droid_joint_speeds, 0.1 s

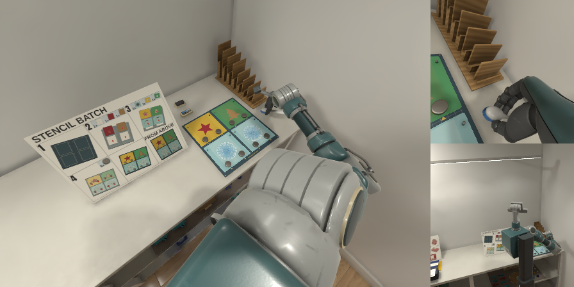R joints -31 42 44 93 27 -60 46, 292 -665 63, 11 0 -99, 37 -93 4, 13, tips 15 29 124, 24 58 126, 5 56 124, -10 43 56, -22 42 51. Torso joints 765. Base. Head -49 57. Camera 96 -59 673, 36 -41 -84, -76 -66 0

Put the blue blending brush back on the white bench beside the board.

[0.47, -0.01, -0.18, -0.20, -0.62, -0.53, 0.85, 1.00, 0.000, 0.000, 0.000, 0.000, 0.000, 0.000, 0.000, 0.000, 0.000, 0.000, 0.000, 0.000, 0.000, 0.000, 0.000, 0.001, 0.000, 0.000, 0.00, 0.00, 0.00]
